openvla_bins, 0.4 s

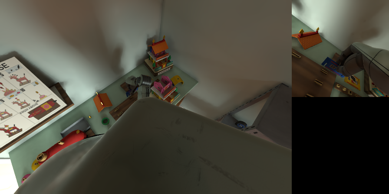R -116 -67 908, -5 44 90, -68 -67 29, 0, tips 20 46 148, 31 65 149, 9 65 149, -14 49 72. Base. Head -66 61. Camera 909, 0 -49 -87

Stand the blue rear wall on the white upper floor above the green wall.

182 90 97 128 128 128 0 128 128 128 128 128 128 128 128 128 128 129 126 128 128 128 128 128
